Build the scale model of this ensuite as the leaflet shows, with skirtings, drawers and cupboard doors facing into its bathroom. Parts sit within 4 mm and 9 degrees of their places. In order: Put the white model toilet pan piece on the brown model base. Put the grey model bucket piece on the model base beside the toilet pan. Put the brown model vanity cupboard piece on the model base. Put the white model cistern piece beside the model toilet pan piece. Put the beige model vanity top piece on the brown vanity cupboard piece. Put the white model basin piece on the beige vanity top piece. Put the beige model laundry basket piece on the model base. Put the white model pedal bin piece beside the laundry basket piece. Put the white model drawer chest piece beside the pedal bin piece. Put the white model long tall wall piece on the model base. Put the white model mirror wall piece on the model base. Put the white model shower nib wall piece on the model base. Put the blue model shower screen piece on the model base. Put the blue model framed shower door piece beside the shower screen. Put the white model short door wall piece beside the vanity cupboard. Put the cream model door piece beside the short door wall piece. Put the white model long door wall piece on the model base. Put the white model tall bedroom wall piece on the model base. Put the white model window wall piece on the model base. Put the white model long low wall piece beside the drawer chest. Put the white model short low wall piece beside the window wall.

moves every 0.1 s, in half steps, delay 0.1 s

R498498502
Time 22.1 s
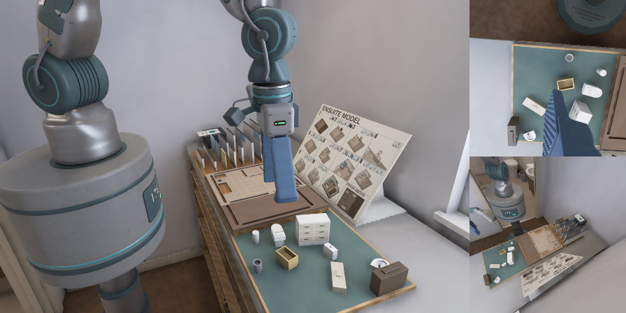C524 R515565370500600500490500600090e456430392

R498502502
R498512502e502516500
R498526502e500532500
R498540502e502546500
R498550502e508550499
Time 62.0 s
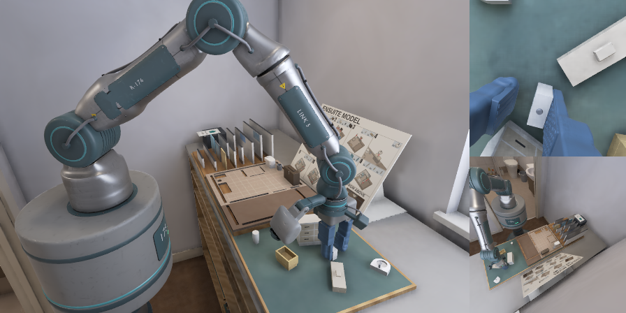C524 R552634392500600500412501453031e493495399

hold
hold
hold
hold
R497496501500500500494
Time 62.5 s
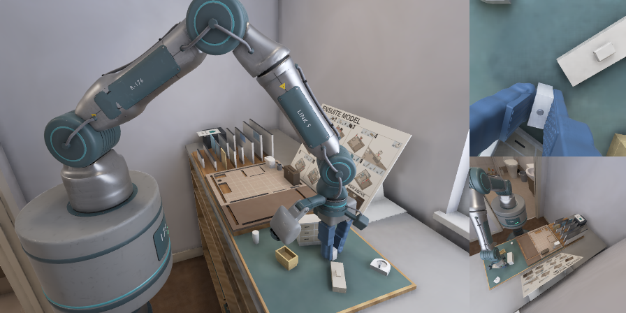C524 R552634392500600501412501453014e493495399

hold
hold
hold
R500488500
R500476500
R499460502
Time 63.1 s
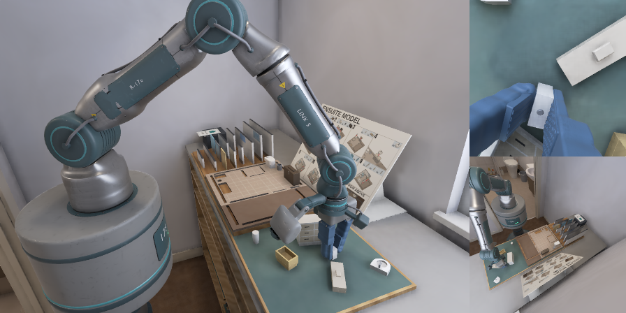C524 R552633392500600501412501453014e493494399

R496448503
R496426507500502500500
R496406516500506500500
R494402533500512500500
R488412550499518502500
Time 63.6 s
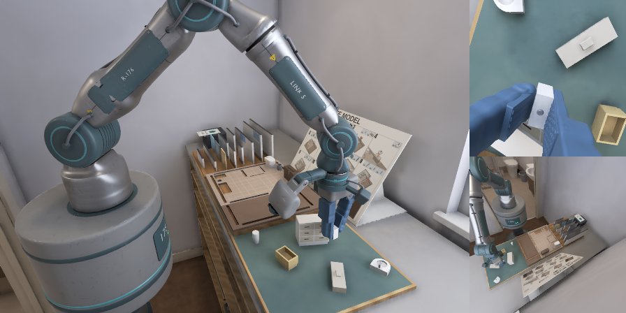C524 R552615394501600500410501456014e486484401

R483432572499526502500
R481448590499532502500
R477472607500540500500
R475488618502546501500
R475500623502548500500
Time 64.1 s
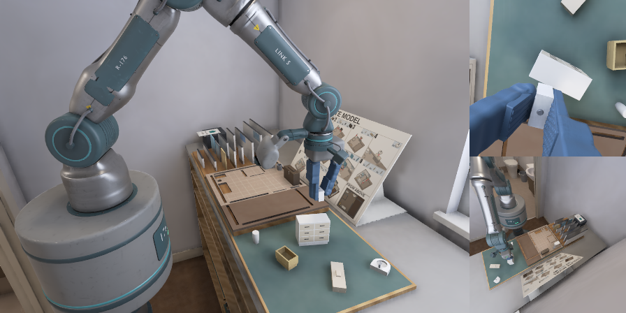C524 R547602415501600499402501483014e477474412

R473506626502548500500
R474508627502548500500
R473508625502548500500
R474508624502548502500
R474510624502548500500
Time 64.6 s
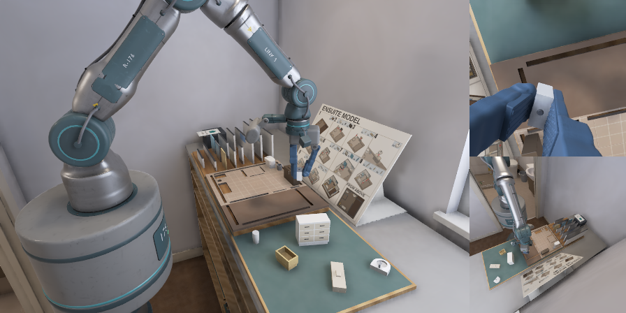C524 R541604447500600499403501526014e474474428

R474510625502548499500
R474508625502548499500
R474508624503548501500
R473508623503548501500
R475510622503548500500
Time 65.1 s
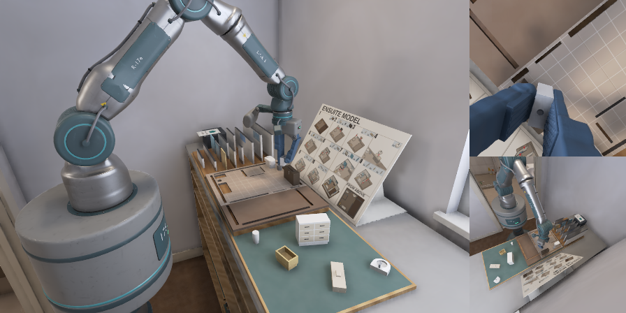C524 R535607479500600499423500564014e473478445

R475508625503548497500
R475512624503548497500
R475514620503546500500
R478520603503540499500
R482526584503532499500
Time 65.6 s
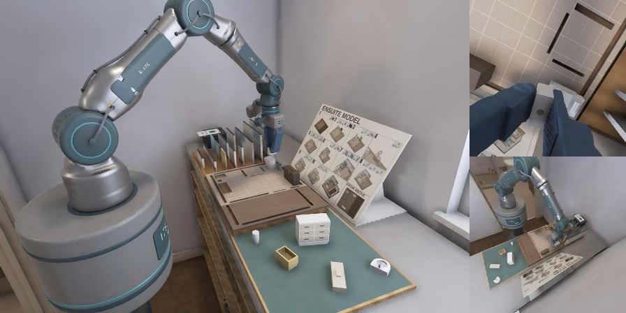C524 R529610511500600499456501590014e470487461

R488530551503522499500
R494528526
R500516506502504501500
hold
hold
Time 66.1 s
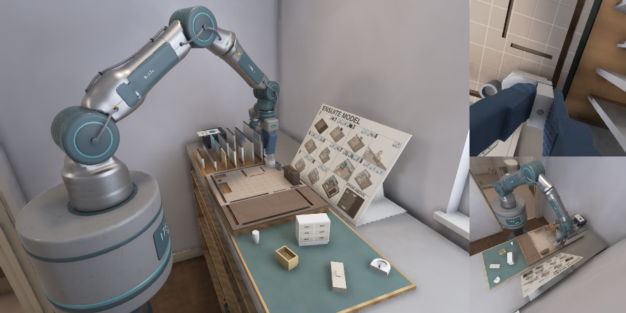C524 R527617521500600500469500595014e471495469

hold
hold
hold
R499496496
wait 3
R499496497501500498500
R498498499503500497500
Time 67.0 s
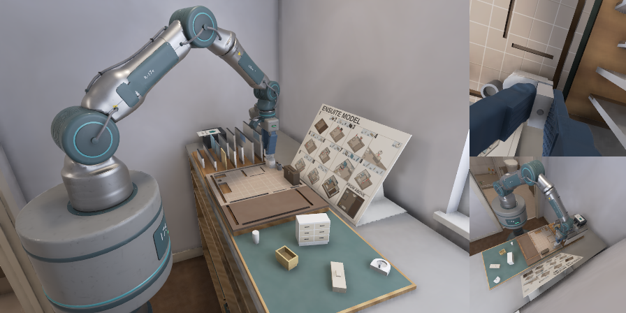C524 R527617521500600500469500595014e471495469

R496500501506502496500
R496504499
R499504497
R499506497
R498506499
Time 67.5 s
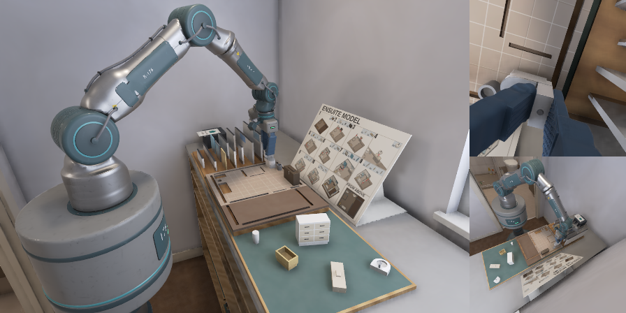C524 R527618521502600503469498595014e471494469

hold
hold
hold
R499498497500500500511
hold
hold
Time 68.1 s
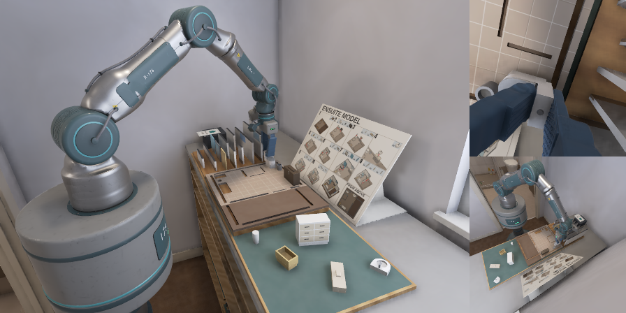C524 R527619521502600503469498595014e471495469

hold
hold
hold
R498484499
R496468499
R496450499
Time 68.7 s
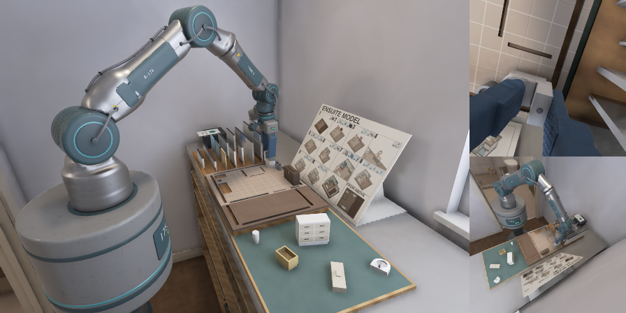C524 R527616521502600502469498595025e470493469

R498444493500498500519
R503448471500494500500
R508456444500490500500
R512470409500482500500
R513482386500478500500
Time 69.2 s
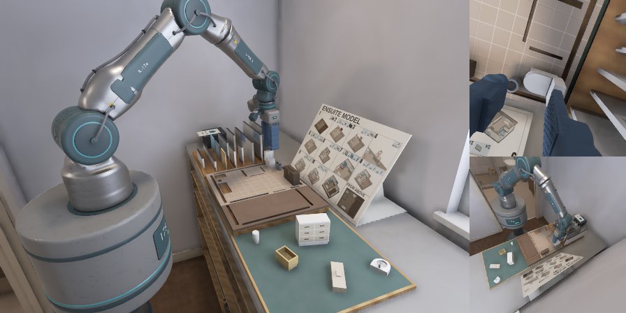C524 R528605511502600503462498593044e468484461

R517496371499474502500
R518500368497474501500
R518506368497474501500
R517504369498474499500
R517506369498474499500
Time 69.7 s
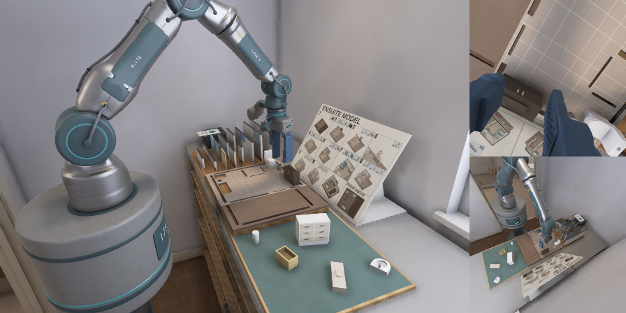C524 R533606478501600503442498581044e471476444

R516506369497474500500
R517508368497474500500
R519506368497474500500
R518504368499474499500
R518506369499474499500
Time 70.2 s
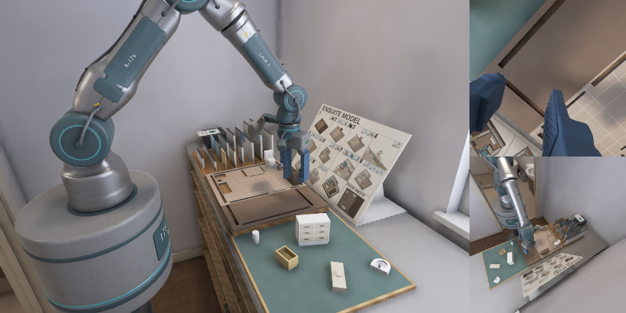C524 R537608448501600503426499567044e474474431

R518506368497476500500
R518508368497476500500
R519506368497474500500
R517506369497474499500
R518508369497474499500
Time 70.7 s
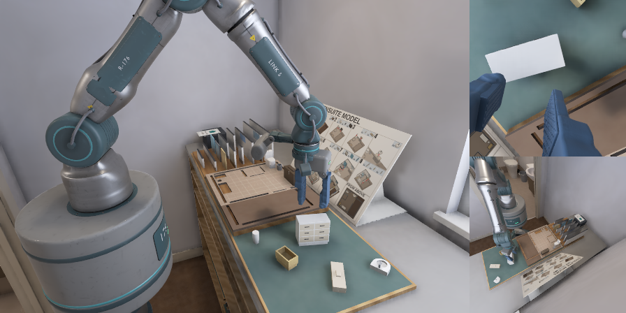C524 R542610415500600503412499548044e478475414

R518512371497474499500
R518522373497474499500
R518532380497476499500
R514550402497480499500
R511562428496486499500
